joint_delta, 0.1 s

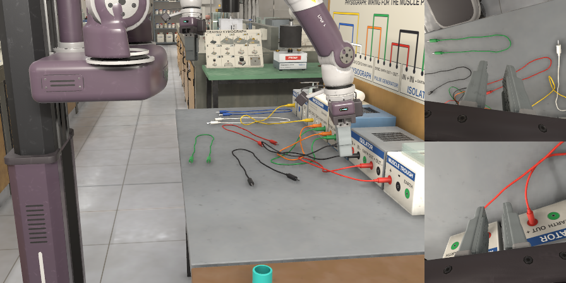R joints -14 57 25 61 -7 29 32, 564 -77 881, 14 -3 -99, 22 98 0, 23. L joints 60 15 30 97 6 47 -90, 241 470 1047, -1 -19 -98, 42 89 -18, 24. Torso joints 799. Base. Camera 140 -1135 1217, 10 96 -28, 99 -10 -1

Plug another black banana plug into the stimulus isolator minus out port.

R422449550543420493858500 L499499500501500500500500 B500500500
